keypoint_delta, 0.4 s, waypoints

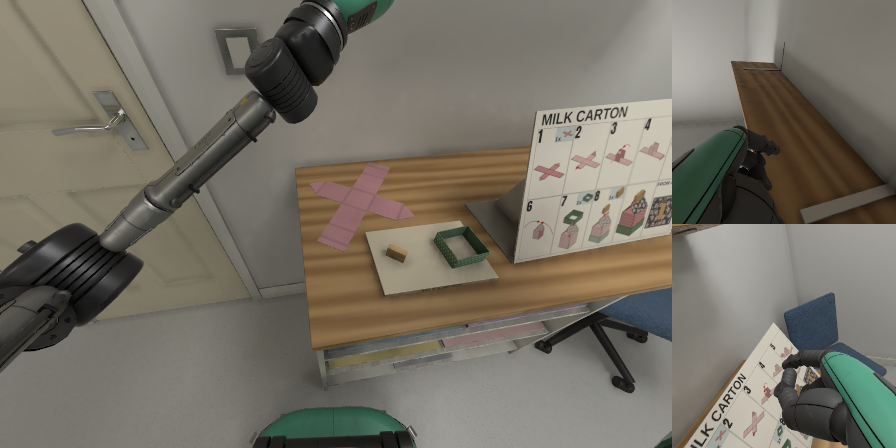R 459 87 274, -15 67 73, 97 -2 22, 0, tips 32 78 95, 29 110 121, 5 40 64, -10 38 59, -22 37 55. L 29 -21 455, -7 -70 71, -98 -8 -18, 72, tips 15 12 123, 15 -106 124, 6 -44 75, -10 -40 66, -21 -39 60. Base. Head -2 41. Camera 450, 0 74 67, 100 0 0

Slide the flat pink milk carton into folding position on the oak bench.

R500500500t501500500i500500500m500500500r500500500l500500500 L563511470463644554451605560t500500500i500500500m500500500r500500500l500500501 B500500500 E499500
